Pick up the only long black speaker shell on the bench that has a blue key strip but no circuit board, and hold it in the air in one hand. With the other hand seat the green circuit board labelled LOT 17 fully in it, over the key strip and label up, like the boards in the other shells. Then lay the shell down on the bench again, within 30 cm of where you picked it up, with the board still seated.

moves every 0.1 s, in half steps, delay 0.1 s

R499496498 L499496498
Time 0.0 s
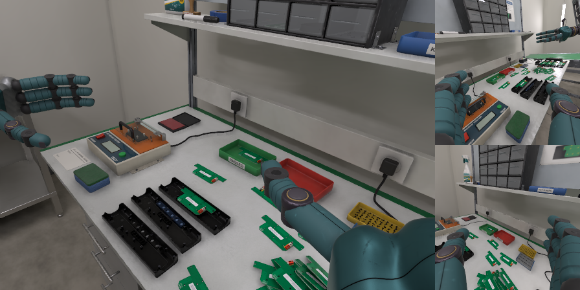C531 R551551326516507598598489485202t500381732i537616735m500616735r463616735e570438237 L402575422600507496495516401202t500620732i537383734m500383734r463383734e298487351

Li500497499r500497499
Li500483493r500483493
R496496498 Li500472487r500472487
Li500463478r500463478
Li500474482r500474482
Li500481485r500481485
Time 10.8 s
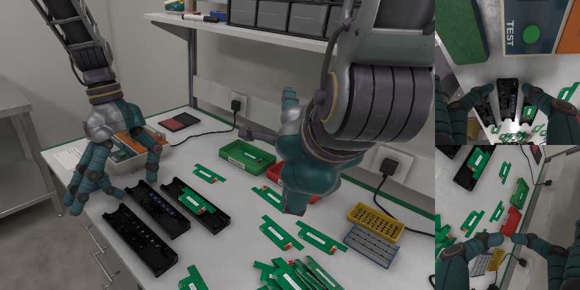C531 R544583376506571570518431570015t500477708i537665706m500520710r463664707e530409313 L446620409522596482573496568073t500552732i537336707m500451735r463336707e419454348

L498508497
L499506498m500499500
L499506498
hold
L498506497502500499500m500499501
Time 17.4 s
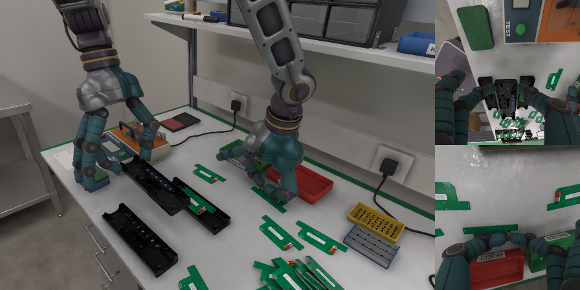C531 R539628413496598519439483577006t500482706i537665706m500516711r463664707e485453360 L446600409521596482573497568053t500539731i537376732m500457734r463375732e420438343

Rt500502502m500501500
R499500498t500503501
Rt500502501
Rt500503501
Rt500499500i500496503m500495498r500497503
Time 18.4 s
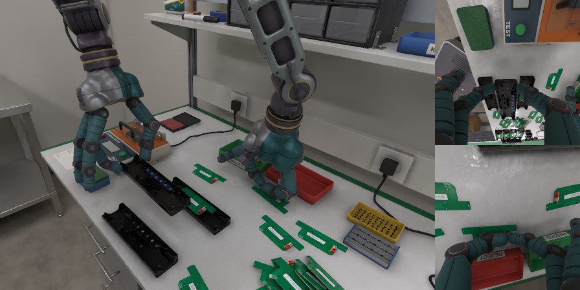C531 R539627413496598519439482577000t500487706i537656713m500514710r463659711e486452359 L446600409521596482573497568053t500539731i537376732m500457734r463375732e420438343

R485454486i500496503r500496503
R479444480t500503499i500496503m500495498r500496503e476460495
R469438472t500504498i500496503r500496503
R466438466i500496503m500494497r500496503
R470450473t500505497i500496503m500493496r500496503
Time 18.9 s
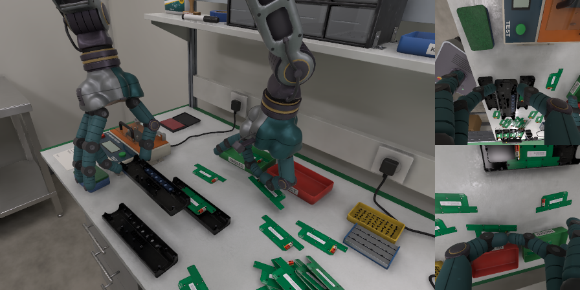C531 R534614409496598520439482577000t500487707i537651717m500514710r463651717e483439357 L446600409521596481573497568053t500539731i537376732m500457734r463375732e420438343

R479464480m500492496
R487482489t500506497i500497502r500497502
Ri500497502m500491495
Rt500507496i500497502m500490495r500497502
R499496498i500497502m500489495r500497502
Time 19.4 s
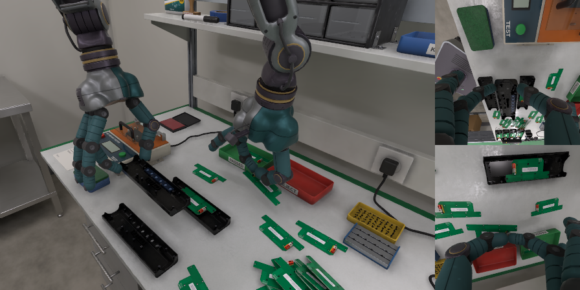C531 R531609405496598520439482577000t500487707i537646720m500514710r463647720e480430354 L446600409521596482573497568053t500539731i537376732m500457734r463375732e420438343

hold
Rt500508495i500497502m500488493r500497502 Le484504512
Rt500509495i500496502m500487493r500497502 Le463500524
Le450496529
Rt500510494i500497502m500485492r500497502 Le446498530
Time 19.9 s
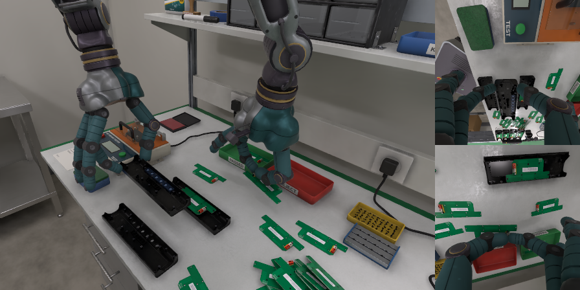C531 R531609405496598519439482577000t500487707i537641723m500514711r463643723e480430354 L446600409521596482573497568053t500539731i537376732m500457734r463375732e417437345

L497494499e446500530
Rt500511493i500497502m500483490r500497501 Le446504530
Le446506527
Rt500512493i500496502m500482490r500496502 Le448510526
R495490496500508500500t500512492i500496502m500481489r500496502 L499494498498500497500e459514522
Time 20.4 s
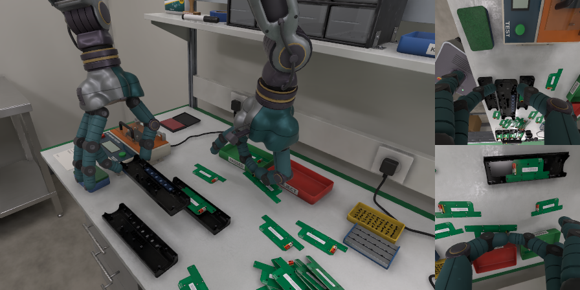C531 R531609405496598519439482577000t500487708i537638726m500514711r463639725e480430354 L446600409520596482573497568053t500539731i537376732m500457734r463375732e404434350

R492478495500520500500r500495503 L499488503496500498500e477516516
R488470495501530502500t500513492i500497501m500480488r500496502 L500488500496502498500
R488466495501536502500t500513491i500497501m500479487r500496502
R489466493501538502500i500497502e459486501 L498496497499500498500
R485464495501538502500t500514491i500497502m500478487r500497502e457490502 L499494498499500498500
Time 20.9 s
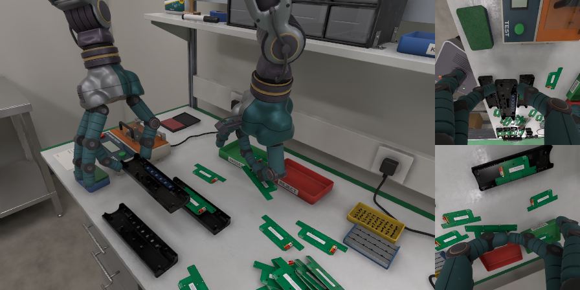C531 R529603405499598520458481589000t500488708i537632728m500514711r463633728e476426353 L447599409521596480574498567053t500539731i537376732m500457734r463375732e398435353

R484464493499538503500e454490501 L498494501
R485464495499538503500t500514490i500497501m500477485r500497502e454492501 L498494501497500499500
R485466495499538503500t500515490i500497501m500476485r500496501e453494502 L499494498
R486466496501538502500t500515489i500497501m500475484r500496501e453496502 L499494498
R487466494499538503500e450496502 L499494498
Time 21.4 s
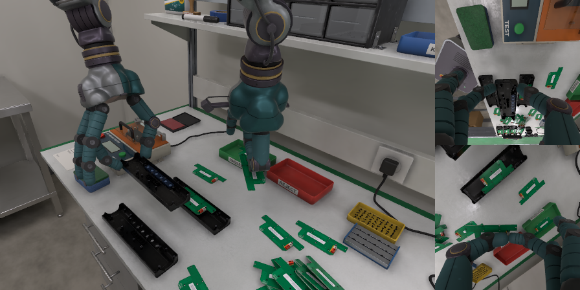C531 R526595404504598521492480598000t500488708i537628730m500514711r463627731e466420351 L447598409521595478574499567053t500539731i537376732m500457734r463375732e398436353

R486466492499536503500i500497501r500498501e448500503 L499492498499502498500
R485468495500536504500e446502504
R481474495500538504500 L498494501
R480480493499538503500
R479486492499538503500 L497494499
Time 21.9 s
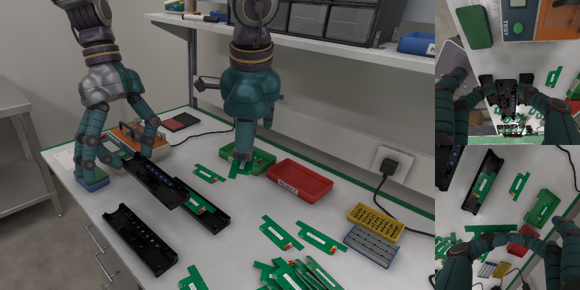C531 R523588403508598519527479594000t500488708i537625731m500514711r463625732e453417350 L447597410522595477574499567053t500539731i537376732m500457734r463375732e398437354

R475490489499538503500 L499494498497500499500
R475494489498538504500e447526508 L499492498
R472494491499536505500e447528508
R474494492499536505500
R472494491499538505500 L499494498
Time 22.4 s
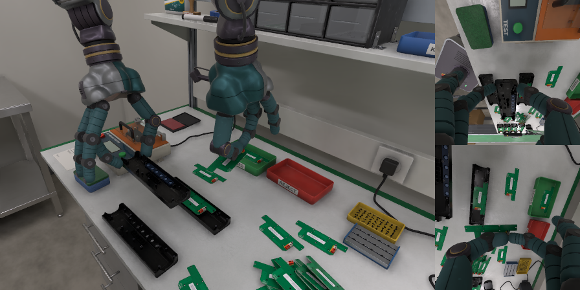C531 R517587400511598515558481579000t500488708i537625731m500514711r463625732e441419350 L447597410522595476574500567053t500539731i537376732m500457734r463375732e398437354

R475496489499538503500 Le489516509
R472496491500538504500 Le484518512
R474494492499538505500 L497496499499502498500e479520515
R476494491499538505500e478514502 Le482518513
R475496489499536505500e490504499
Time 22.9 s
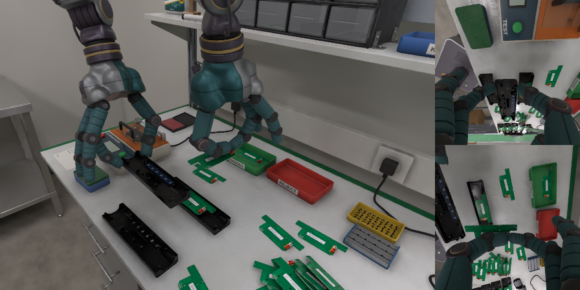C531 R511586398511599511583485554000t500488708i537625731m500514711r463625732e430423350 L447597410522594475575500566053t500539731i537376732m500457734r463375732e396438355

R473494490500538504500e489500497
R472494488499538505500e495500499 L498496497500498500500
R468494489499538505500e493502500
R467496487497536506500e493504500
R464496486497536506500e497500499 L499496498
